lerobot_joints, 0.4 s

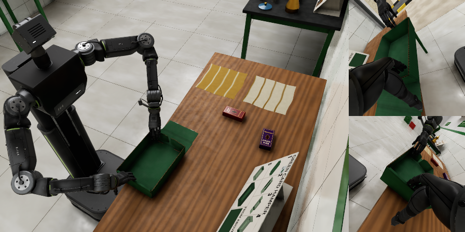R joints 47 42 -57 86 88 -68 -58, 504 -156 888, 1 -4 -100, 3 100 -4, 81, tips 13 -10 103, 18 90 104, 3 90 105, -10 90 102, -24 88 85. L joints 79 59 -113 109 80 -32 -13, 437 195 863, -5 10 -99, -45 88 12, 81, tips 13 11 103, 18 -89 104, 4 -90 105, -10 -90 102, -23 -87 86. Torso joints 781. Base. Camera 1102 -529 2075, -38 54 -75, 85 52 -7
{"right_j1.pos": 47.3, "right_j2.pos": 41.9, "right_j3.pos": -57.3, "right_j4.pos": 86.5, "right_j5.pos": 88.4, "right_j6.pos": -68.3, "right_j7.pos": -58.4, "right_grip.pos": 100, "right_thumb_x.pos": 12.6, "right_thumb_y.pos": -10.3, "right_thumb_z.pos": 103.1, "right_index_x.pos": 17.9, "right_index_y.pos": 89.7, "right_index_z.pos": 103.8, "right_middle_x.pos": 3.3, "right_middle_y.pos": 90.1, "right_middle_z.pos": 105.2, "right_ring_x.pos": -10.4, "right_ring_y.pos": 89.7, "right_ring_z.pos": 102.4, "right_little_x.pos": -23.7, "right_little_y.pos": 88.5, "right_little_z.pos": 85.4, "left_j1.pos": 78.8, "left_j2.pos": 59.0, "left_j3.pos": -112.7, "left_j4.pos": 108.6, "left_j5.pos": 79.6, "left_j6.pos": -31.8, "left_j7.pos": -12.6, "left_grip.pos": 100, "left_thumb_x.pos": 12.6, "left_thumb_y.pos": 10.5, "left_thumb_z.pos": 103.2, "left_index_x.pos": 17.6, "left_index_y.pos": -89.1, "left_index_z.pos": 104.2, "left_middle_x.pos": 3.6, "left_middle_y.pos": -89.7, "left_middle_z.pos": 105.1, "left_ring_x.pos": -10.5, "left_ring_y.pos": -90.0, "left_ring_z.pos": 102.2, "left_little_x.pos": -23.4, "left_little_y.pos": -86.9, "left_little_z.pos": 86.3, "t1.pos": 781.4, "forward.pos": 0.0, "left.pos": 0.0, "turn_left.pos": 0.0}

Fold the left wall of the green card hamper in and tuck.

{"right_j1.pos": 48.2, "right_j2.pos": 42.0, "right_j3.pos": -58.0, "right_j4.pos": 87.6, "right_j5.pos": 87.0, "right_j6.pos": -69.6, "right_j7.pos": -56.0, "right_grip.pos": 100, "right_thumb_x.pos": 12.7, "right_thumb_y.pos": -10.5, "right_thumb_z.pos": 102.9, "right_index_x.pos": 17.9, "right_index_y.pos": 89.6, "right_index_z.pos": 103.8, "right_middle_x.pos": 2.3, "right_middle_y.pos": 88.1, "right_middle_z.pos": 107.7, "right_ring_x.pos": -10.4, "right_ring_y.pos": 89.6, "right_ring_z.pos": 102.4, "right_little_x.pos": -23.6, "right_little_y.pos": 88.5, "right_little_z.pos": 85.4, "left_j1.pos": 78.6, "left_j2.pos": 60.9, "left_j3.pos": -113.0, "left_j4.pos": 111.8, "left_j5.pos": 76.1, "left_j6.pos": -31.9, "left_j7.pos": -9.7, "left_grip.pos": 100, "left_thumb_x.pos": 12.6, "left_thumb_y.pos": 10.7, "left_thumb_z.pos": 103.5, "left_index_x.pos": 17.5, "left_index_y.pos": -89.4, "left_index_z.pos": 104.4, "left_middle_x.pos": 3.6, "left_middle_y.pos": -89.5, "left_middle_z.pos": 105.1, "left_ring_x.pos": -10.5, "left_ring_y.pos": -90.1, "left_ring_z.pos": 102.1, "left_little_x.pos": -23.8, "left_little_y.pos": -87.7, "left_little_z.pos": 85.2, "t1.pos": 781.2, "forward.pos": 0.0, "left.pos": 0.0, "turn_left.pos": 0.0}
